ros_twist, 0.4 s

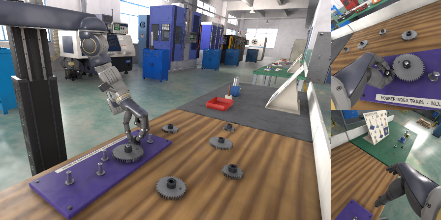R 517 -302 301, 27 20 -94, 34 -93 -10, 96, tips 15 -12 123, 21 106 124, 4 106 125, -13 107 122, -28 104 102. L 468 131 47, 15 -21 -97, -85 -52 -1, 17, tips 15 -29 124, 23 -62 125, 6 -61 125, -10 -43 56, -22 -42 51. Base. Camera 973 -281 379, -62 71 -33, 74 67 5

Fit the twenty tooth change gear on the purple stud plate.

right_twist: {linear: {x: 0.000, y: 0.000, z: 0.000}, angular: {x: 0.00, y: 0.00, z: 0.00}}
right_gripper: {position: 0.096}
right_thumb: {thumb_x: 0.000, thumb_y: 0.000, thumb_z: 0.000}
right_index: {index_x: 0.000, index_y: 0.000, index_z: 0.000}
right_middle: {middle_x: 0.000, middle_y: 0.000, middle_z: 0.000}
right_ring: {ring_x: 0.000, ring_y: 0.000, ring_z: 0.000}
right_little: {little_x: 0.000, little_y: 0.000, little_z: 0.000}
left_twist: {linear: {x: 0.001, y: 0.001, z: 0.010}, angular: {x: 0.00, y: 0.00, z: 0.00}}
left_gripper: {position: 0.016}
left_thumb: {thumb_x: -0.003, thumb_y: 0.041, thumb_z: 0.011}
left_index: {index_x: 0.003, index_y: -0.021, index_z: 0.007}
left_middle: {middle_x: 0.001, middle_y: -0.022, middle_z: 0.008}
left_ring: {ring_x: 0.000, ring_y: 0.000, ring_z: 0.000}
left_little: {little_x: 0.000, little_y: 0.000, little_z: 0.000}
cmd_vel: {linear: {x: 0.000, y: 0.000}, angular: {z: 0.000}}
